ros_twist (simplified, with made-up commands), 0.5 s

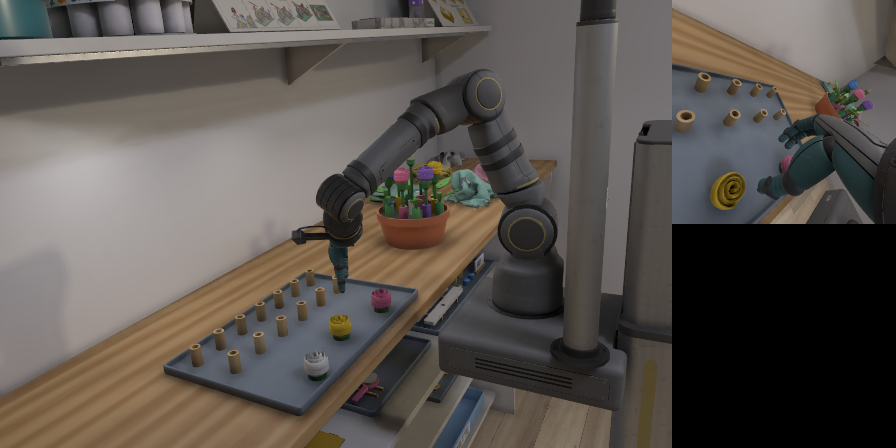R 356 205 109, 0 0 -100, 51 -86 0, 53, tips 13 6 104, 20 72 105, 6 72 105. Base. Camera -167 1029 524, 51 -81 -30, -85 -51 -8

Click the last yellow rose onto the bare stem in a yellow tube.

twist: {linear: {x: -0.013, y: 0.045, z: -0.037}, angular: {x: 0.01, y: -0.01, z: 0.01}}
gripper: {position: 0.054}
thumb: {thumb_x: 0.000, thumb_y: 0.000, thumb_z: 0.000}
index: {index_x: 0.000, index_y: 0.000, index_z: 0.000}
middle: {middle_x: 0.000, middle_y: 0.000, middle_z: 0.000}
cmd_vel: {linear: {x: 0.000, y: 0.000}, angular: {z: 0.000}}
